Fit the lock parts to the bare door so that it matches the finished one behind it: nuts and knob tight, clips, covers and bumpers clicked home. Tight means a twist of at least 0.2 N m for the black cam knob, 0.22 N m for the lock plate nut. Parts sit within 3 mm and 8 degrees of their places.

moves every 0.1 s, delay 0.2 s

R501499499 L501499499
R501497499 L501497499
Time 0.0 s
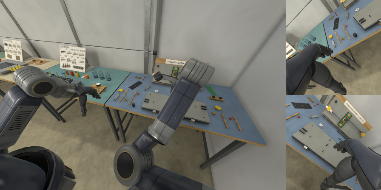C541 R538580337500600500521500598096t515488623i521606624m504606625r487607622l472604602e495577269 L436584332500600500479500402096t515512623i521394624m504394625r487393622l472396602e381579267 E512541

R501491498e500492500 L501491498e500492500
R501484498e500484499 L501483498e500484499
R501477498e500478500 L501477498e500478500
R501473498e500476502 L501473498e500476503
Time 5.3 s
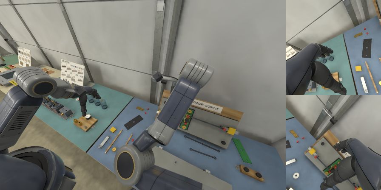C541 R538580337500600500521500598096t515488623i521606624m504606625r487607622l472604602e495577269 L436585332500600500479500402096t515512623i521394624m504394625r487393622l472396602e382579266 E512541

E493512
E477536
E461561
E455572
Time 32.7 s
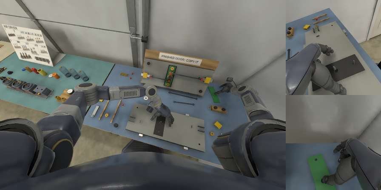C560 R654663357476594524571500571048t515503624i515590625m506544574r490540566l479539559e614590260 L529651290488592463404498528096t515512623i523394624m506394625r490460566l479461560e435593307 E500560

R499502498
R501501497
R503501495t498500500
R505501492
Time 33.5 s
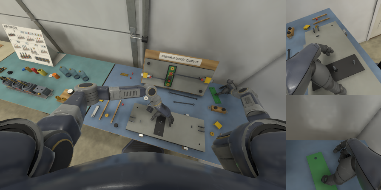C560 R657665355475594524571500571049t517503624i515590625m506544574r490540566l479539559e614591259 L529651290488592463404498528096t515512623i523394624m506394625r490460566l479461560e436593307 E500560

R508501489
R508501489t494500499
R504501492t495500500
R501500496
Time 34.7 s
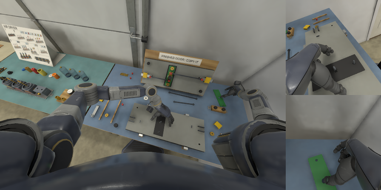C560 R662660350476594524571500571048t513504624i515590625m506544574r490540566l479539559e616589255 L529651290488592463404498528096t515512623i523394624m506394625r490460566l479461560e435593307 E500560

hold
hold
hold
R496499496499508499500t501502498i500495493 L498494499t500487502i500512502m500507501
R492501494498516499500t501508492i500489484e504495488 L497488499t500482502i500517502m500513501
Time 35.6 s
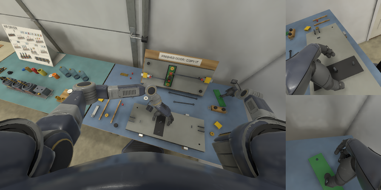C560 R659661348482595527585501553033t516513614i515579611m506544574r490540566l479539559e616590249 L528646290488592463404498528072t515495624i523410626m506406626r490460566l479461560e433590308 E500560

R488502491501529499500t499494497i499504497m500500501r500500501e483524501 L464489502503498500500t500486500i500511500m500512500e465492493
R487502490502532500500t500501498i500500499l501500500 L450492503505497499500i500511500m500512500e451492484
R489501492502524500500t501512499i502488496m500500497r500500498l501500498 L440495503506496499500t500498500i500506500m500511500e442492474
Rt501501498i501499498m500500499r500500499l501500500 L435498504506497500500t500498500i500505500m500506500e442491465
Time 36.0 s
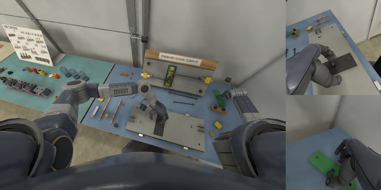C560 R655662345495594533599500515032t515514611i515580612m506544575r490540566l478539560e609599249 L515642291489594467403497525043t515479624i524423626m506420626r490460566l479461560e416587304 E500560

R499500498500502500500t501507498i501494499m500500498r500500498l500500499 L435499503505497500500t500500499i500503499m500501499e445490458
Rt500493498i499508500m500500502r500500501l500500501 L435500504506496500500t500494499i500505499m500502499r500500498l500499498e449487452
L435500504506496500500t500501500i500501500m500501500r499500500l500500499e454486446
L434500504506497499500t500496500i500502500m500504500r500500499l500500499e462484443
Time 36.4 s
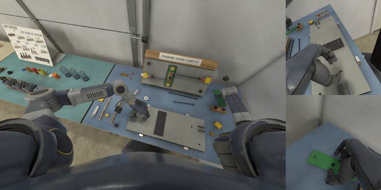C560 R654663343500594534600500500024t516520610i516574610m506544573r490540565l479539559e609601249 L488641294493597476402497518033t515477624i524430625m506428625r490460566l479461560e392583285 E500560

L434500504506497499500t500502500i500498500m500501500
L434500505506496500500t500501500r500500501l500500501
L434500505505496500500m500499500
L434500505505496499500e491487451
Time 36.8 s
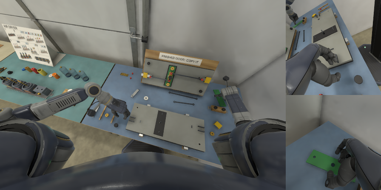C560 R654663343500594534600500500032t516514609i516580609m506544575r490540566l479539560e609600250 L460641297496599485401497512029t515475624i524431625m506431625r490460565l478461559e378576258 E500560

L436500504506496499500e496488457
L439500504506496499500e500492466
L447500503505497499500e501494476
L457500502504498500500
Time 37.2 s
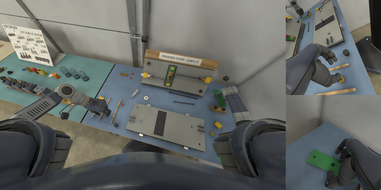C560 R654663344500594534600500500032t516514609i516580609m506544575r490540566l479539560e609600250 L431641299498600494400499505032t515476624i524430625m506430625r490460566l478461560e375572238 E500560

L466500502503498500500
L472500502502498500500
L482500501501499500500
hold
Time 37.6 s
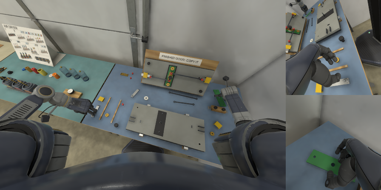C560 R654663344500594534600500500032t516514609i516580609m506544575r490540566l479539560e609600250 L413641301500600499400500501032t515476624i524430625m506430625r490460566l478461560e376571232 E500560

hold
hold
hold
hold
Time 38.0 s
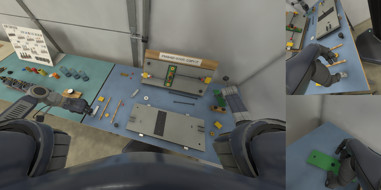C560 R654663344500594534600500500032t516514609i516580609m506544575r490540566l479539560e609600250 L410641301500600500400500501032t515476624i524430625m506430625r490460566l478461560e376571232 E500560

hold
R501500499
hold
hold
R501502497
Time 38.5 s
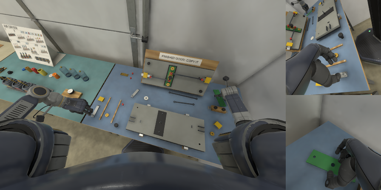C560 R654663344500594534600500500032t516514609i516580609m506544575r490540566l479539560e609600250 L410641301500600500400500501032t515476624i524430625m506430625r490460566l478461560e376571232 E500560

R502505496
R502510496500499500500
R501513498
R500510499
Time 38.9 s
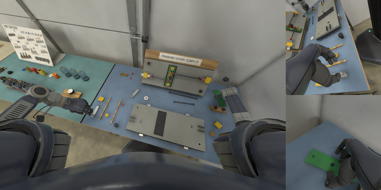C560 R655665343500594534600500501032t516514609i516580609m506544575r490540566l479539560e608601250 L410641301500600500400500501032t515476624i524430625m506430625r490460566l478461560e376571232 E500560

R499505499
R499502499
hold
hold
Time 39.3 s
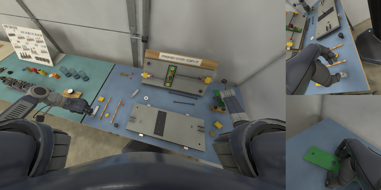C560 R655668343500594534600500501032t516515608i516580609m506544575r490540566l479539560e608602250 L410641301500600500400500501032t515476624i524430625m506430625r490460566l478461560e376571232 E500560

R500501499t501505498i501495498
R500502499
hold
Rt500505500i500495500
Rt499500500i500499500
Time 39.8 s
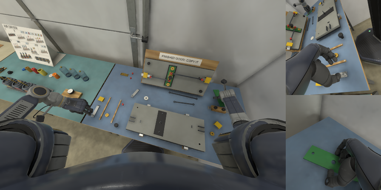C560 R654669343500594534600500501025t517519607i516575608m506544575r490540566l479539560e607602251 L410641301500600500400500501032t515476624i524430625m506430625r490460566l478461560e376571232 E500560

Rt499503499i500497499m500500499r500500499l500500499
Rt500504499i501497499m500500497r500500498l500500498
Ri500496499r500500497l500500497
Rt501505499i501495499m500500497r500500497
R500497500m500500497r500500497l501501497
R500494500t501506499i501494499m500500497r500500497
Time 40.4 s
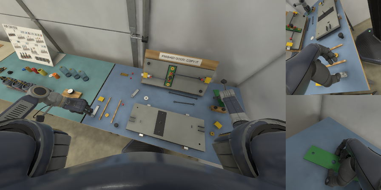C560 R654669343500594534600500501025t516519607i516575607m506544572r490540563l478539557e607602251 L410641301500600500400500501032t515476624i524430625m506430625r490460566l478461560e376571232 E500560

R501488499
R500484499t500508498i501493498m500500497r500501497l500500498
R500478499
R499473499t500509497i501492497m500500497l500501498e508491495
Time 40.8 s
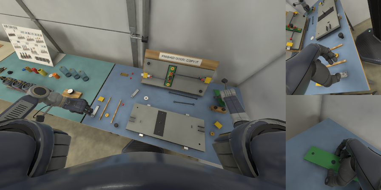C560 R655666342500594534600500501025t517519607i517574608m506544569r490540560l479540555e608601249 L410641301500600500400500501032t515476624i524430625m506430625r490460566l478461560e376571232 E500560

R498467498500499500500t500509498m500500497r500501498l500501498e510489494
R494464497499496499500e508490490
R484464492497488497500e507491481
R473467488496479495500i501491497m500501498r499501499l500501499e506490472
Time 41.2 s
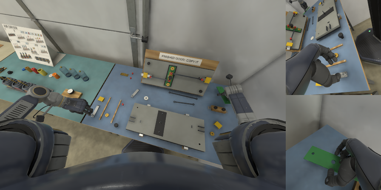C560 R654653342500594534600499502025t517519607i516575608m506544565r490541558l478541552e611598246 L410641301500600500400500501032t515476624i524430625m506430625r490460566l478461560e376571232 E500560

R465475485495470494500e505489465
R461485483495463493500e505484462
R460493483495458494500e507476462
R459498483495455494500e511465468
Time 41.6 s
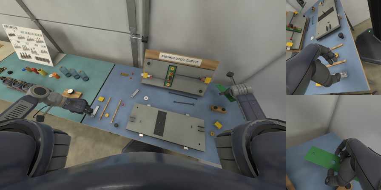C560 R641641337497596527592492538026t517519607i516575608m506545563r490542557l478542551e614592231 L410641301500600500400500501032t515476624i524430625m506430625r490460566l478461560e376571232 E500560

R460500483495454494500e517451477 L500500500
R461500484496454495500
R467499486497460497500
R473499488498467497500
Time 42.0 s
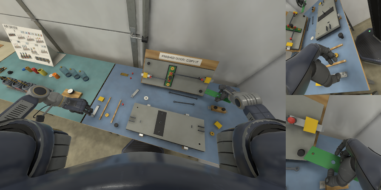C560 R623640330492599515547490588026t517519607i516575608m506545563r490542556l478542551e620573221 L410641302500600500400500501032t515476624i524430625m506430625r490460566l478461560e376572233 E500560

R476499489498471497500e508467509
R473499488498469497500e501495501
R466499487498465497500e498512498
R461499485497463497500
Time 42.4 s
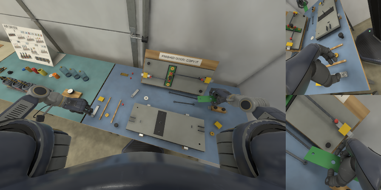C560 R611640324492599506498494600026t517519607i516575608m506545563r490542556l478542551e624559224 L410641302500600500400500501032t515476624i524430625m506430625r490460566l478461560e376572233 E500560

R459499483496465497500
R458499483496469497500
R459499483496474497500e505494515
R459500483495479498500e506490520
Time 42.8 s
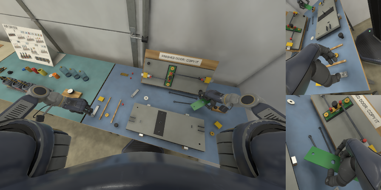C560 R593640317496600498447499585026t517519607i516575608m506545563r490542556l478542551e624563226 L410641302500600500400500501032t515476624i524430625m506430625r490460566l478461560e376571233 E500560

R459500483494483499500
R459499482494487500500
R460499483494491501500
R460500483494493502500e503495524
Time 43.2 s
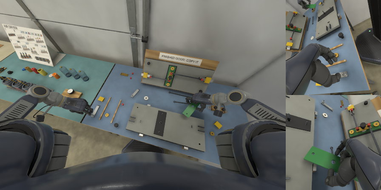C560 R575640309500599490424507565026t517519607i516575608m506545563r490542556l478542551e626560235 L410641302500600500400500501032t515476624i524430625m506430625r490460566l478461560e376571232 E500560

R459500483494494503500
R460499483494495504500
R460499483494494505500
R460501482495491506500
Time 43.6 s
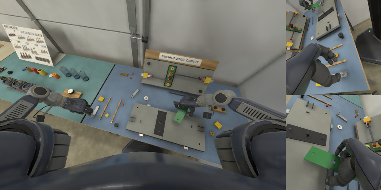C560 R557640302499598480417510555026t517519607i516575608m506545563r490542556l478542551e627560245 L410641302500600500400500501032t515476624i524430625m506430625r490460566l478461560e376572233 E500560

R460502482495489507500e494518527
R462504484495487508500e494518528
R467507486496486507500
R476511489497488506500
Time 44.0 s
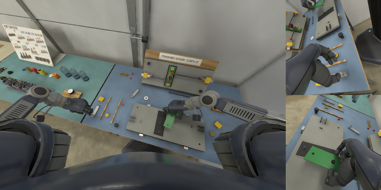C560 R539640294494596471409506542026t517519607i516575608m506545563r490542556l478542551e625567257 L410641302500600500400500501032t515476624i524430625m506430625r490460566l478461560e376572233 E500560

R486516493499492504500
R494515496500496502500
hold
hold
